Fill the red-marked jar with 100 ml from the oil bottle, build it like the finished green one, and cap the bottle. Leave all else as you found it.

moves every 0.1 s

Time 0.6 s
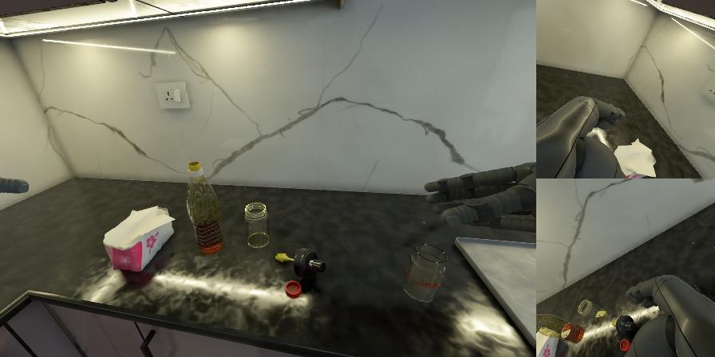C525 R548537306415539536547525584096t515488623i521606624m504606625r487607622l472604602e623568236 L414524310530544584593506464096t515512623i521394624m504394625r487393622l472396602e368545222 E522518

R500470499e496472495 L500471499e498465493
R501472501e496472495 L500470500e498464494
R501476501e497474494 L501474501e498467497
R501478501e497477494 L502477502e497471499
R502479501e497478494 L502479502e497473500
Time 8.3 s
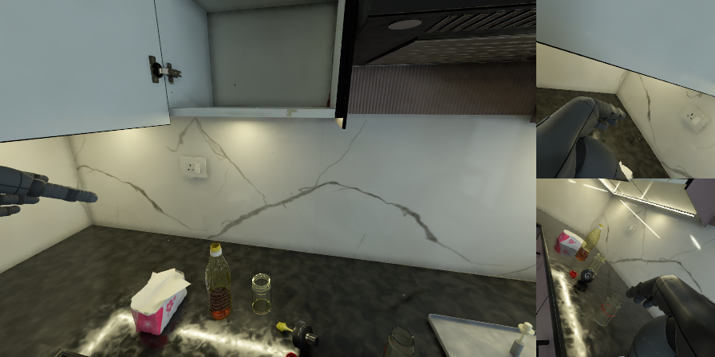C518 R624618291458584535441446560096t515488623i521606624m504606625r487607622l472604602e617613205 L422530328531544584593506463096t515512623i521394624m504394625r487393622l472396602e369545245 E522518

R502507480504492499500
R501505485503494500500
R501504489502495500500
R501502493
R501501497501498500500
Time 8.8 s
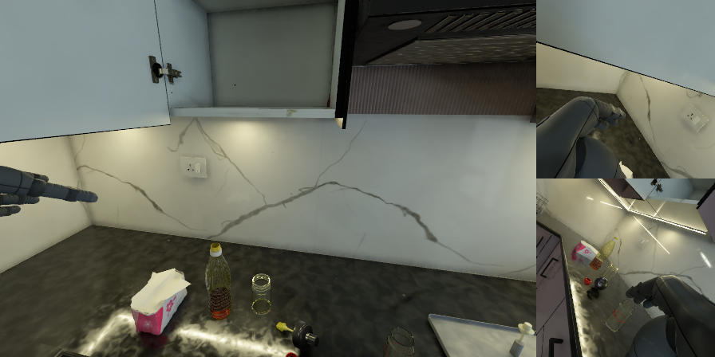C518 R625620283455582535435443550096t515488623i521606624m504606625r487607622l472604602e617613202 L422530328531544584593506463096t515512623i521394624m504394625r487393622l472396602e369545245 E522518

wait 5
R500499502
hold
R500500502
hold
hold
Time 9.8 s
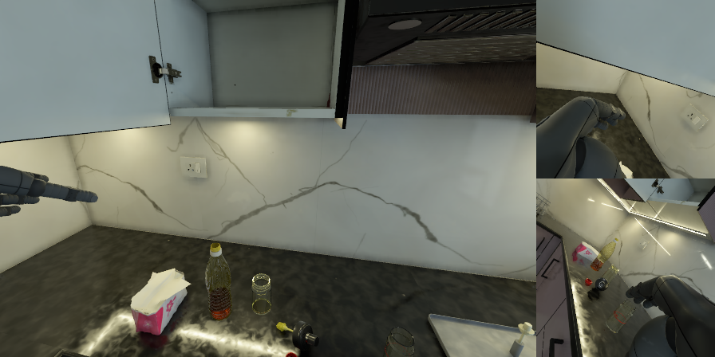C518 R625620283454582535435442550096t515488623i521606624m504606625r487607622l472604602e617613202 L422530328531544584593506463096t515512623i521394624m504394625r487393622l472396602e369545245 E522518

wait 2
L502499504500501501500
L505498508501502501500
L509496513502504501500
L513495518503506501500e500499521
L518495522504507502500e499500529
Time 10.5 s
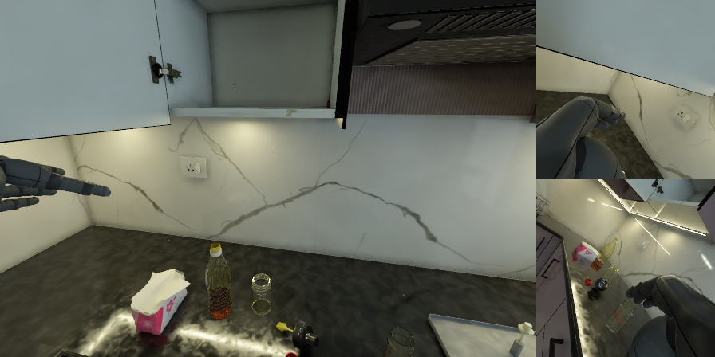C518 R625620283454582535435442550096t515488623i521606624m504606625r487607622l472604602e617614203 L426529333535543584590508458096t515512623i521394624m504394625r487393622l472396602e369545250 E522518

L522495526505509502500e500502535
L526496529505510501500e500505539
L528497531506511500500e502509542
L531499534507512500500e504514546
L532500535507512499500e505519547
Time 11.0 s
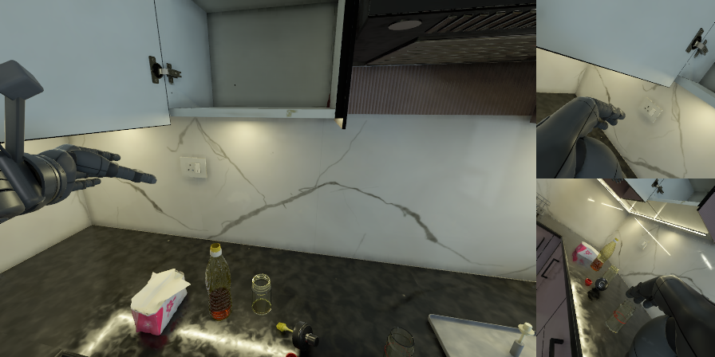C518 R625620283454582535435442550096t515488623i521606624m504606625r487607622l472604602e616614202 L439527347549535580581515444096t515512623i521394624m504394625r487393622l472396602e370548269 E522518

L533504536507513497500e509525547
L533508536507512495500e512533547
L531512535507511493500e515540546
L528517535507509492500e518547541
L523522534506507490500e521553535
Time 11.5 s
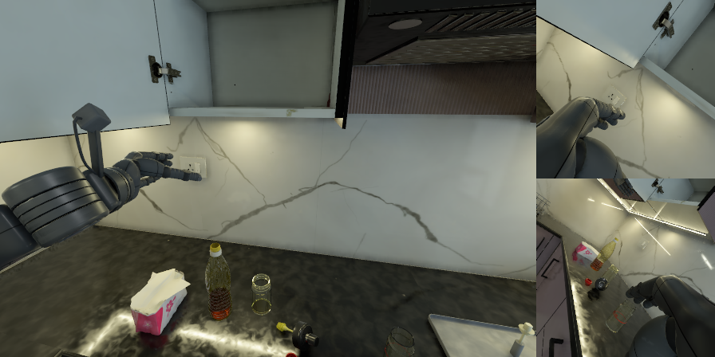C518 R625620283454582535435443550096t515488623i521606624m504606625r487607622l472604602e616614202 L455532363566521572571514431096t515512623i521394624m504394625r487393622l472396602e376564291 E522518

L517528533505505490500e522559526
L510534531504502489500e524565517
R500499500 L503540528503499489500e525567507
L497546525502496490500e526568497
L491551522501493491500e527567488
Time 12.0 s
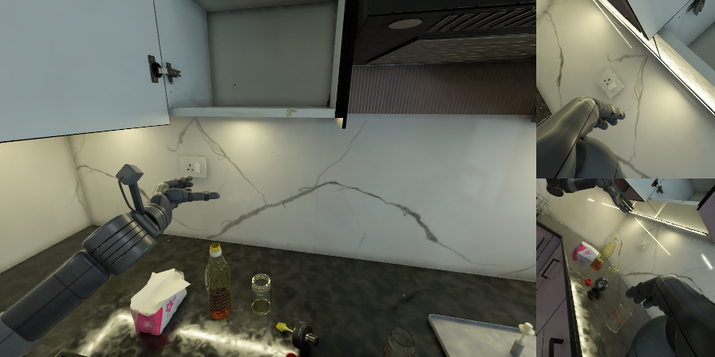C518 R625620283454582535435442550096t515488623i521606624m504606625r487607622l472604602e616614202 L458550377568505573573506431096t515512623i521394624m504394625r487393622l472396602e387595297 E522518

L486556518500491493500e527564478
L481562513499490494500e527561469
L477564507498488496500e527555463
L475566502496487498500e526549459
L474564497495487500500e526541457
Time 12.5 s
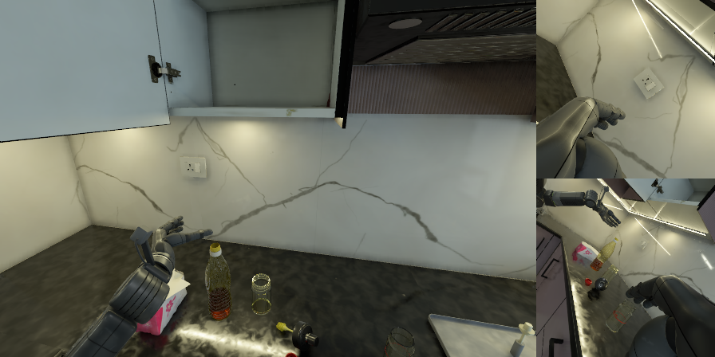C518 R625620283454582535435442550096t515488623i521606624m504606625r487607622l472604602e616613202 L447581382554504584584498446096t515512623i521394624m504394625r487393622l472396602e400623282 E522518

L474562492495488501500e524534455
L475560488494488502500e523528454
L477554485494489503500e521522457
L479548484494490504500e519517461
L481543484494491504500e517513465
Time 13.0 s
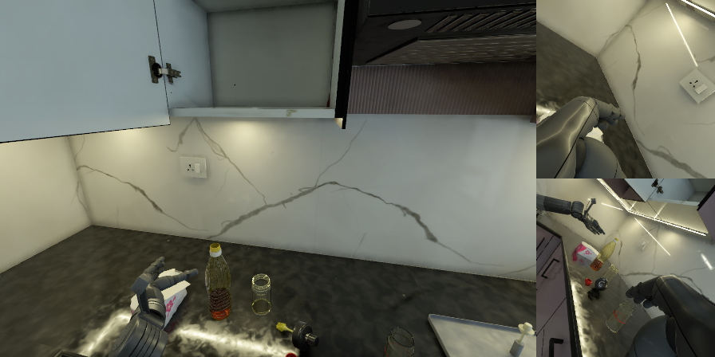C518 R625620283454582535435442550096t515488623i521606624m504606625r487607622l472604602e616613202 L435608376537514592593498462096t515512623i521394624m504394625r487393622l472396602e410636261 E522518

L484535485495493504500e514509471
L487528487496494503500
L490520490497496502500
L494512494498497501500
L497506498
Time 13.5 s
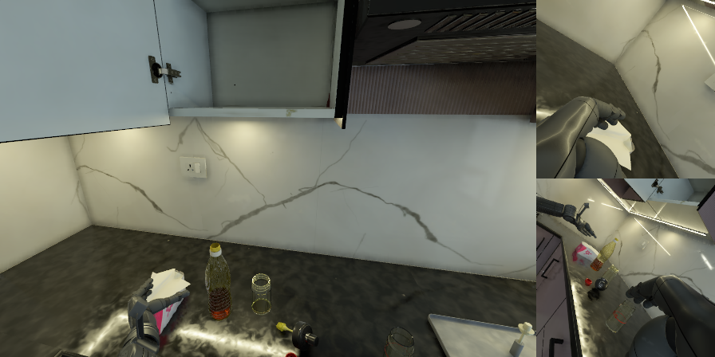C518 R625620283454582535435442550096t515488623i521606624m504606625r487607622l472604602e616613202 L430619371529520593595500470096t515512623i521394624m504394625r487393622l472396602e415639251 E522518

hold
hold
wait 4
L499499502
hold
hold
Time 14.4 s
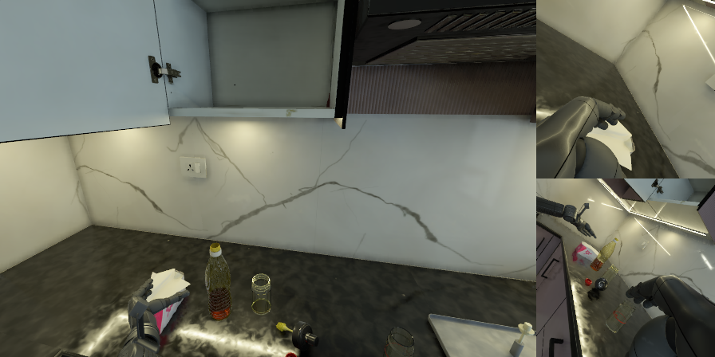C518 R625620283454582535435442550096t515488623i521606624m504606625r487607622l472604602e616613202 L430619371529521593595500470096t515512623i521394624m504394625r487393622l472396602e416639251 E522518

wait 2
Ri501500500r500495501 L500500500
Rm501500500r500472499l501485506
Ri502500500m502500500r501440477l505454502
Rr502440452l507436478
Rr504464447l506451454
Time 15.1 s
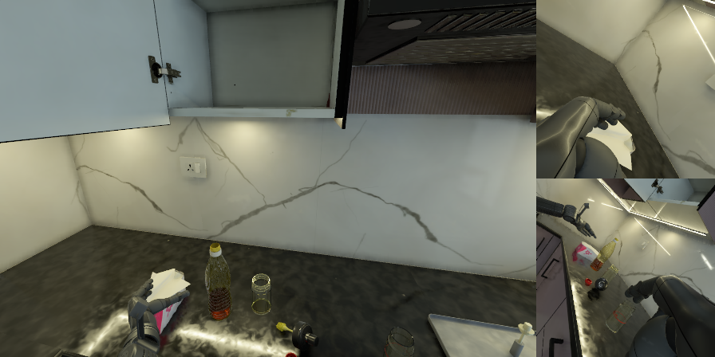C518 R625620283454582535435442550096t515488623i523606624m506606625r490542589l477547596e616613202 L430619371529521593595500470096t515512623i521394624m504394625r487393622l472396602e416639250 E522518

Rr503491465l504479458
Rr500500487l501498479
Rl500502494
Rr500500499l500501497 B501498501
Rl500501497 B504491505
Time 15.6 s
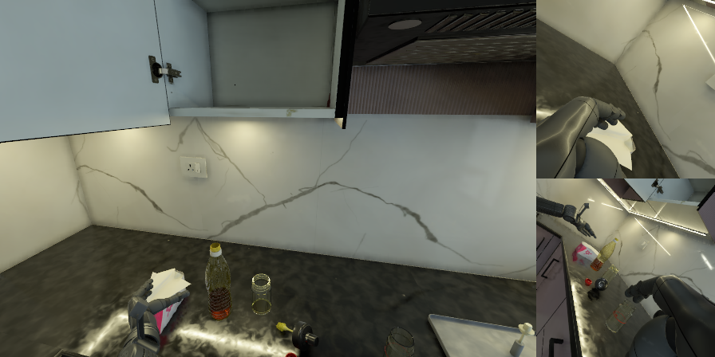C518 R625620283454582535435443550096t515488623i523606624m506606625r490540566l478539561e617613202 L430619371529521593595500470096t515512623i521394624m504394625r487393622l472396602e416639251 E522518

B510479511
Rl501500499 L503499501 B516466518
B520455523
B523448527
B526445528
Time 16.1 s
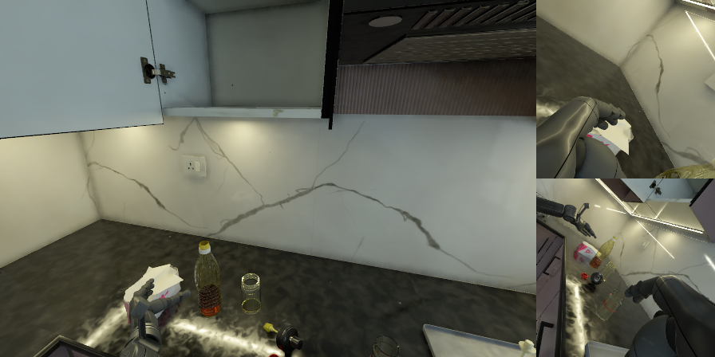C518 R625620283454582535435442550096t515488623i523606624m506606625r490540566l479539560e613613201 L430619371529520593595500470096t515512623i521394624m504394625r487393622l472396602e413639252 E522518

B526445529
B524449527
B521455525
B517463520
B512475513
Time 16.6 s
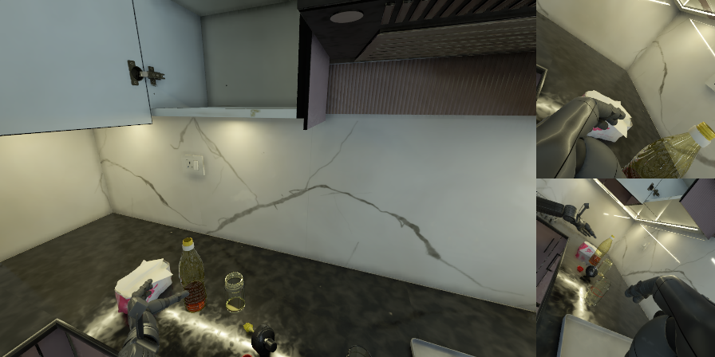C518 R624621284454582535435442550096t515488623i523606624m506606625r490540566l479539560e613613202 L429619371529521593595500470096t515512623i521394624m504394625r487393622l472396602e412639251 E522518

B506487506
hold
hold
hold
hold
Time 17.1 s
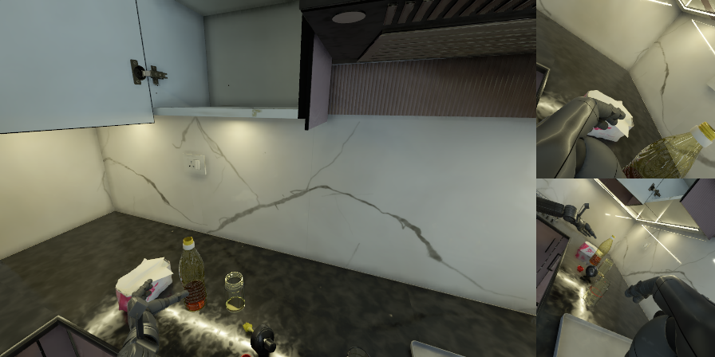C518 R625620283455582535435443550096t515488623i523606624m506606625r490540566l479539560e617614202 L430620371529521593595500470096t515512623i521394624m504394625r487393622l472396602e416639250 E523518

hold
hold
hold
hold
hold
